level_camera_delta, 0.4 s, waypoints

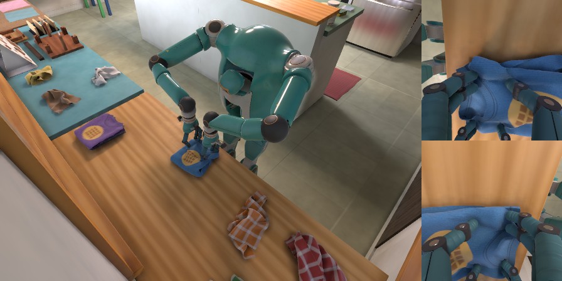R -95 953 850, 5 100 -4, 62 0 78, 43, tips 0 -31 145, 12 30 147, -12 30 147. L -9 954 772, -4 100 4, -63 1 -77, 43, tips 0 31 146, 12 -30 147, -12 -30 147. Base. Camera 1761, 0 74 67, 100 0 0

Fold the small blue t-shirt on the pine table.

R500503500500500500501t500499500i500501499m500500500 L500503500500500500501t500500499i500500500m500500500 B500500500
